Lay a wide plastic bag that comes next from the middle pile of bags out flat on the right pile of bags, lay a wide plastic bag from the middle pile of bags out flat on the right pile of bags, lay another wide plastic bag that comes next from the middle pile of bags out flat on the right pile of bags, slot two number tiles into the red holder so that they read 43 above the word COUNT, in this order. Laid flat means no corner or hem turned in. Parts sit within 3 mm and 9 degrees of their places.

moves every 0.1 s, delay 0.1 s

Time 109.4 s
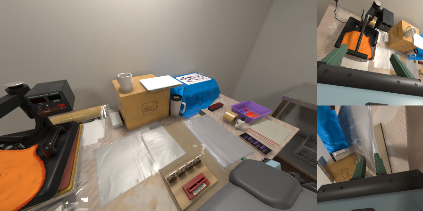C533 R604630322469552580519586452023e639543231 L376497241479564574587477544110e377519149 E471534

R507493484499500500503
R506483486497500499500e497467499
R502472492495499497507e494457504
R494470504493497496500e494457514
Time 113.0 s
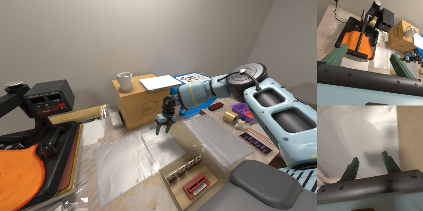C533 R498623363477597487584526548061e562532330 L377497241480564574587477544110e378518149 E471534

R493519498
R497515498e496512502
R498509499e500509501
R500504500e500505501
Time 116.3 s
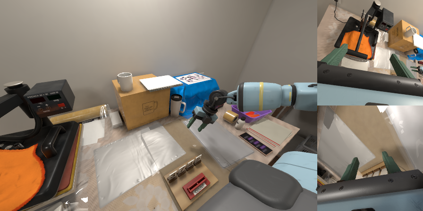C533 R550605357463593505593537492061e623537298 L377497240480564574587477544110e377519149 E471534

R534493495500512501500e522569467
R537493492500513501500e514569463
R544493486501515502500e510565456
R540494479503516504500e505557452
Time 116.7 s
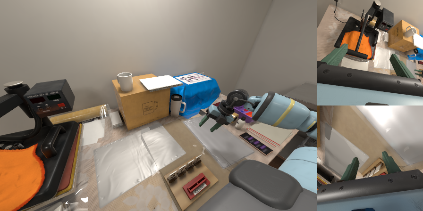C533 R566602354462592512588539474061e630567282 L377497240480564574587477544110e377519149 E471534

R538497472503517504500e503545447
R535497467504517505500e499540442
R533499463504516506500e494537438
R532500462505516507500
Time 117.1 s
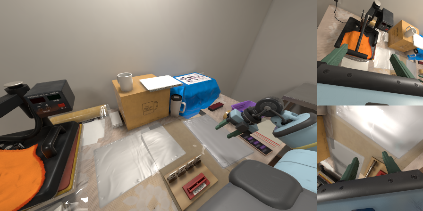C533 R581600341460588527576548456061e629586257 L377497240480564574587477544110e377519149 E471534

R531500462505516507500
R530502462505515507500
R528503462505514507500
R523509463506513507500
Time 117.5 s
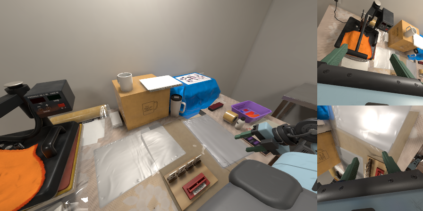C533 R594601324459580543558560445061e620597230 L377497241480564574587477544110e377519149 E471534

R517516464506511507500
R510523465507508507500
R504529466508506507500
R501530469508505506500
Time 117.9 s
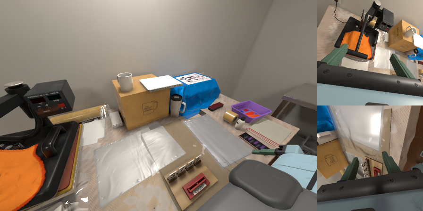C533 R601609308458570557542571444061e599605208 L377497241479564574587477544110e377519149 E471534

R499527474506504505500e452510473
R499520481504502503500e465507484
R500514488503501502500e478503490
R500507494
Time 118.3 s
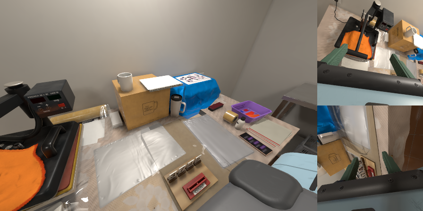C533 R601619298457562565535578449061e583608200 L377497241480564574587477544110e377519149 E471534

hold
hold
hold
Re503497497
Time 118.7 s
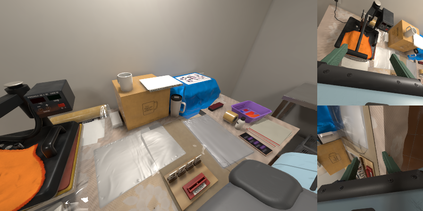C533 R600620297457561566534579449061e582608199 L377497241479564574587477544110e377519149 E471534

Re509489490
Re514482486
Re515479485
Re515478486
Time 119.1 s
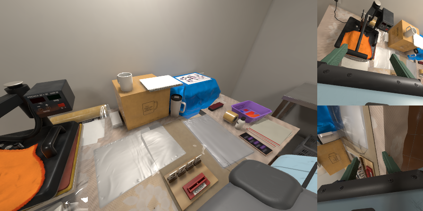C533 R600620297457562566534579449061e587601194 L377497240479564574587477544110e377518149 E471534

R500500501501501501480e513481489
R497502504502502501500e504492495
R494504509503503502500
R490506515505504503500
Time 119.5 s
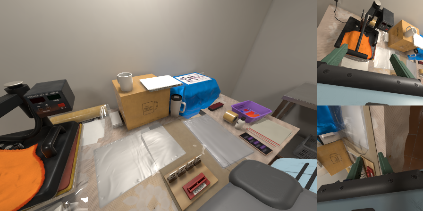C533 R599621299457559568532581450041e590597192 L377497240479564574587477544110e377518149 E471534

R488508518506505504500
R487508519507505504500e487513506
R488508519506504503500e490511507
R490507518504503502500
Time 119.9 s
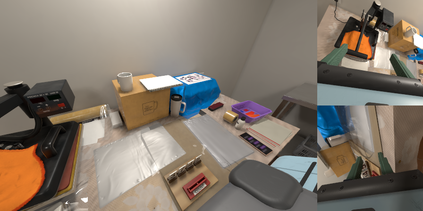C533 R594625307459550576524587456041e584603195 L377497240479564574587477544110e377518149 E471534

R492506517502502501500
R493505516
R494503515
R495502512
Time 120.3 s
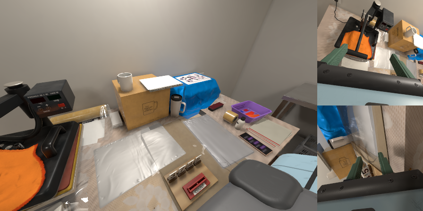C533 R591627315460548578522588457041e584608200 L377497241479564574587477544110e377519149 E471534

R496502509
hold
hold
R500500500500500500460
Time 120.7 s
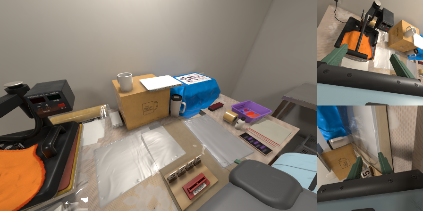C533 R590627317460548578522587457041e585609202 L377497241479564574587477544110e377519149 E471534

hold
R500500500
hold
hold
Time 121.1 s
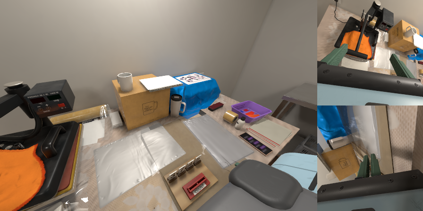C533 R590627317460548578522588457002e584609202 L377497241479564574587477544110e377519149 E471534

hold
hold
R500497500
R499493500
R498487501
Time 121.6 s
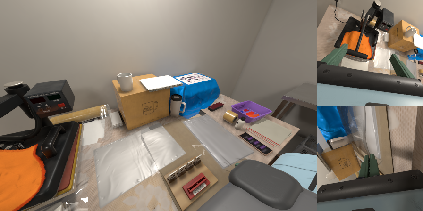C533 R590627317460548578522587457002e585608202 L377497241479564574587477544110e377519149 E471534

R497481501
R496478501
R496477501
R496481501
